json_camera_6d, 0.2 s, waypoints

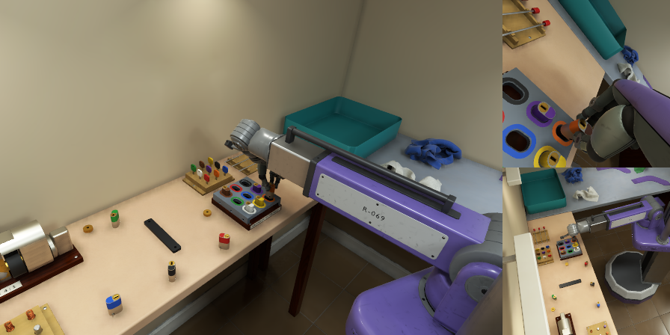R 61 55 1022, 4 90 43, 70 -33 64, 12, tips 15 34 122, 24 61 123, 7 60 123, -8 29 64, -17 31 56. Base. Camera 684, 8 -84 -54
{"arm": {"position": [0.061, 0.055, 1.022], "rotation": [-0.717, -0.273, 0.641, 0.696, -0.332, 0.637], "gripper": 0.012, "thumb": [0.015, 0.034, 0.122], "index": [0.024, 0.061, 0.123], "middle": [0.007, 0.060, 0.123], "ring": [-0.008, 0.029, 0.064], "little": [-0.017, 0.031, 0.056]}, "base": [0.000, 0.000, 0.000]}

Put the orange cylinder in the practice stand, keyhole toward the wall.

{"arm": {"position": [0.060, 0.056, 1.023], "rotation": [-0.724, -0.271, 0.634, 0.688, -0.355, 0.633], "gripper": 0.000, "thumb": [0.016, 0.048, 0.117], "index": [0.023, 0.054, 0.121], "middle": [0.006, 0.053, 0.120], "ring": [-0.008, 0.029, 0.063], "little": [-0.016, 0.031, 0.058]}, "base": [0.000, 0.000, 0.000]}
